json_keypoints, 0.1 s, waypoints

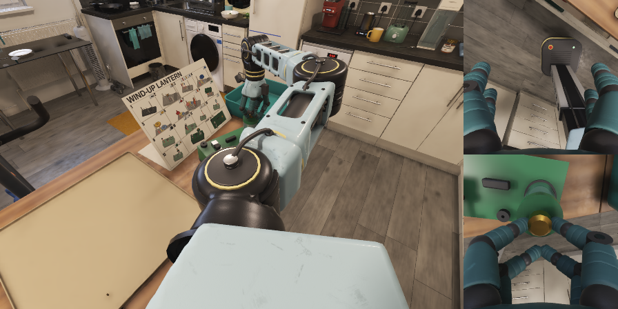R 58 -746 186, -7 6 -100, -66 -75 0, 20, tips 18 -19 130, 19 17 131, -19 6 126, -19 -5 126. L 328 226 345, 0 0 -100, 0 -100 0, 112, tips 19 66 131, 19 -66 131, -19 -66 131, -19 66 131. Base. Head -83 44. Camera 60 -84 623, 9 -71 -70, -99 -12 0
{"right": {"points": [65.9, -752.8, 305.1, 70.9, -730.7, 185.5, 44.7, -760.8, 185.5], "thumb": [18.3, -18.9, 130.4], "index": [18.6, 17.2, 130.6], "middle": [-18.6, 5.8, 126.0], "ring": [-18.6, -5.2, 125.6]}, "left": {"points": [327.9, 225.4, 464.9, 327.9, 159.7, 344.9, 327.8, 291.4, 345.0], "thumb": [18.6, 66.1, 131.0], "index": [18.6, -66.1, 131.0], "middle": [-18.6, -66.1, 131.0], "ring": [-18.6, 66.1, 131.0]}, "base": [0.0, 0.0, 0.000], "head": [-1.450, 0.767]}

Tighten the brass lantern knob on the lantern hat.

{"right": {"points": [71.5, -750.4, 307.2, 85.2, -740.7, 187.7, 60.1, -739.1, 187.6], "thumb": [18.4, 1.9, 121.7], "index": [18.6, -10.4, 117.0], "middle": [-18.6, -8.3, 118.5], "ring": [-18.6, 7.8, 118.2]}, "left": {"points": [328.2, 226.2, 464.5, 328.2, 160.3, 344.6, 328.1, 292.0, 344.5]}, "base": [0.0, -0.1, 0.000], "head": [-1.448, 0.766]}
